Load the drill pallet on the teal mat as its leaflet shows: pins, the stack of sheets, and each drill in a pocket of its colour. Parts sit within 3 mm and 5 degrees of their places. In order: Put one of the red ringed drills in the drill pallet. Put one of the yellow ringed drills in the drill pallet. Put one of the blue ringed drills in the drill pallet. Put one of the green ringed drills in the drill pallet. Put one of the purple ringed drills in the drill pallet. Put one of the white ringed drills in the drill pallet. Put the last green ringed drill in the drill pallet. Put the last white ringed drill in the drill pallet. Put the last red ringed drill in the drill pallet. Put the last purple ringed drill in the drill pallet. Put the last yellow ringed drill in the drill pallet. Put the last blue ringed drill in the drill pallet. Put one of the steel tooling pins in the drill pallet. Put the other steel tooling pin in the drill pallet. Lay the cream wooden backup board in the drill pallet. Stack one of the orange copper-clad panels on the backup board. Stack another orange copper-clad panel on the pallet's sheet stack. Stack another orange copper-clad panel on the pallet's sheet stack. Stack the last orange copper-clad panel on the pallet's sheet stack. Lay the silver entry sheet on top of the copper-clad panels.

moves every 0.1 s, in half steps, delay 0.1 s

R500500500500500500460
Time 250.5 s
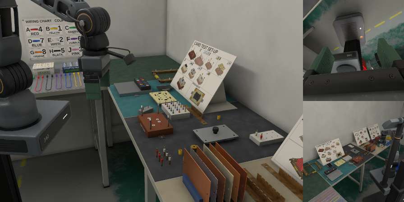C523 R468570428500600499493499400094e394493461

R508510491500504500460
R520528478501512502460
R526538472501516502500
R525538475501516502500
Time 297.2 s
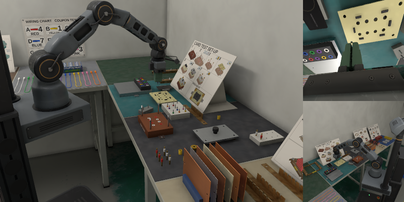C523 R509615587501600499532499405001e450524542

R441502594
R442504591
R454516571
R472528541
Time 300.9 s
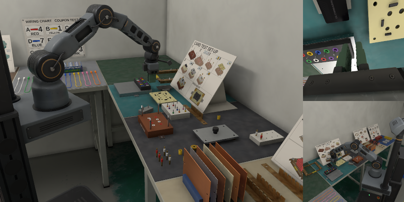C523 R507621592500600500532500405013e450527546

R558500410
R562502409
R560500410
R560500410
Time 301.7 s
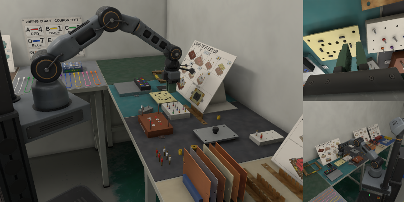C523 R530621557500600500531500405013e461529530

R531524454
R514526478
hold
hold
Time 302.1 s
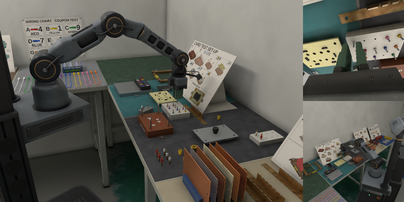C523 R536625548500600500531500405013e466534525

hold
hold
R500510500
R500520500
R500524500
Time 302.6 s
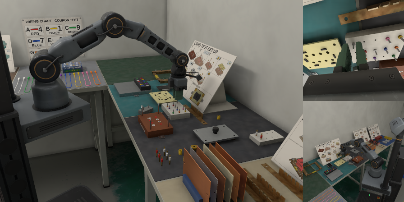C523 R536627548500600500531500405013e466534526

R502520499
R500514500
hold
hold
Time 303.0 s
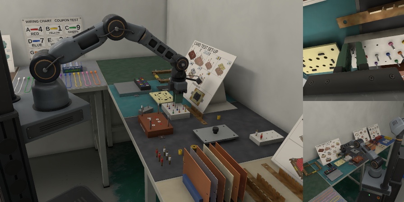C523 R536630548500600500531500405013e467536526

R500498500500500500486
hold
hold
R500500500
hold
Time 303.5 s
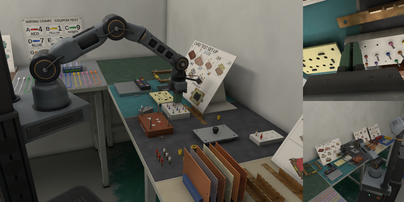C523 R536630548500600500531500405002e467536526

hold
R500496500
R500474500
R497446503
R487428517
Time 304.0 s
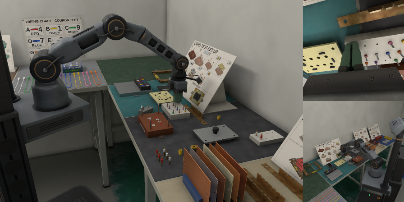C523 R536628548500600500531500405001e467535526

R474432536
R456456562
R443484581
R436498592
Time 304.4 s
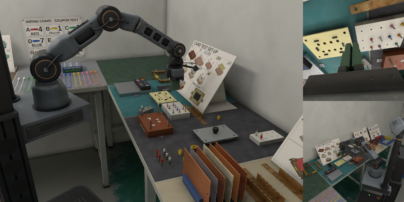C523 R531615555501600500531500405001e461527528

R435500594
R434500592501498502500
R434500592
R436500592
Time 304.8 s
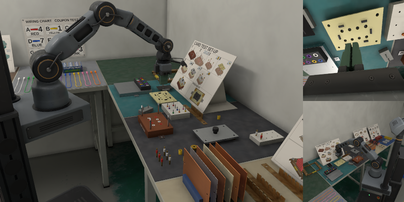C523 R518615574500600500531500405001e454524536

R436500592
R437502589
R443508581
R460520556500498500500
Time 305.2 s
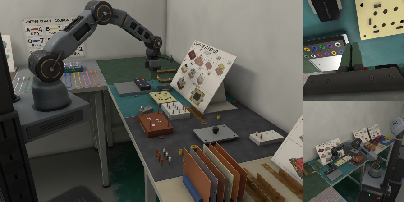C523 R504615593500600500532500405001e448524545

R479532531
R493524511
hold
hold
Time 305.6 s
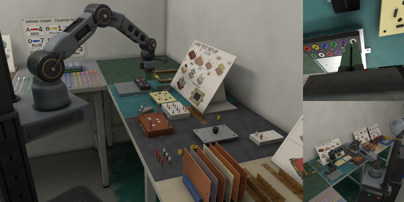C523 R498620602500600500532500405001e446527550

hold
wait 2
R500502500
R500508500
R500512500
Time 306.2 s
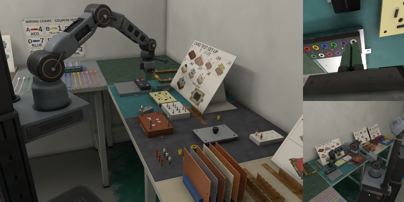C523 R498621602500600500532500405001e447528550

R500512500
R500512500
R500512500
R500512500
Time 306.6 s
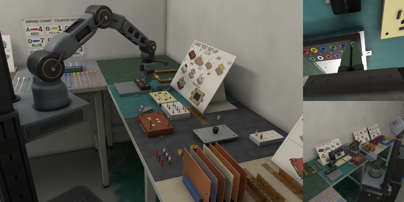C523 R498623602500600500532500405001e447528551

R500512500
R500512500
R500510500
R500508500
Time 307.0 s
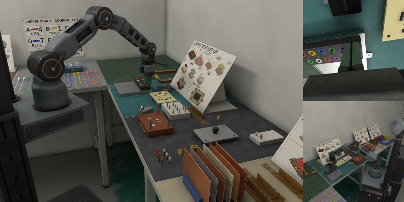C523 R498626602500600500532500405001e448530551

hold
R500504500
hold
hold
R500500500 B500500500
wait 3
R500500500500500500512
hold
hold
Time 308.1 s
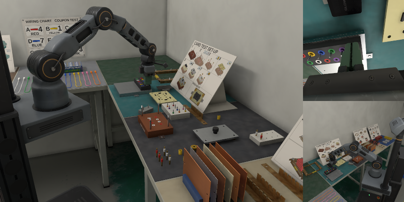C523 R498626602500600500532500405001e448530551

hold
hold
hold
R501496497
R505478490
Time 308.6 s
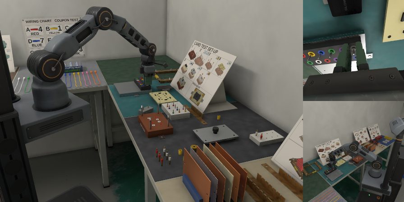C523 R498626602500600500533500405013e448530552

R511464475
R522470442
R534490412500502500500
R542500393
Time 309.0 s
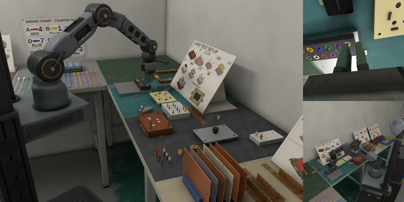C523 R501621596500600500533500405013e448526548

R541500391
R540500395
R540500395
R540500393
